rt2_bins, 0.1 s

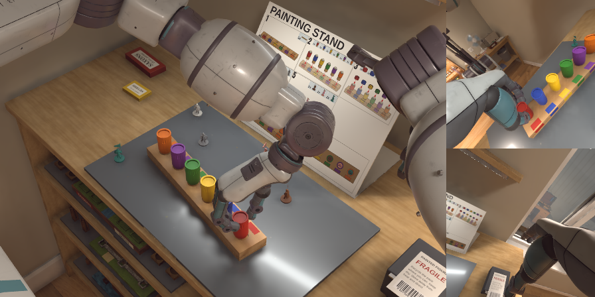R 704 -208 400, 12 1 -99, 99 -10 12, 119, tips 21 -14 152, 30 130 154, 6 130 155. L 554 61 96, 0 0 -100, 93 -37 0, 22, tips 27 -35 153, 33 -80 154, 8 -75 153. Camera 55 -473 997, 46 55 -70, 76 -64 0

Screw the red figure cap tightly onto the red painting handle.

0 128 128 128 128 128 128 0 128 128 128 128 128 128 128 128 128 128 128 128 128 128 128 240 128 128 128 128 128 128 128 128 128
